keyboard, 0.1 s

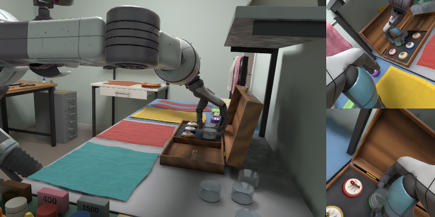R 213 262 907, 0 100 -1, 98 0 -21, 53, tips 21 19 153, 30 93 155, 6 94 155. L 87 129 1217, 0 100 0, -74 0 68, 119, tips 22 14 152, 30 -130 154, 6 -130 154. Camera 1096, 1 22 98, 100 -6 0

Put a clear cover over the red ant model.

R> x1 thumb 0 2 0 index 0 -1 0
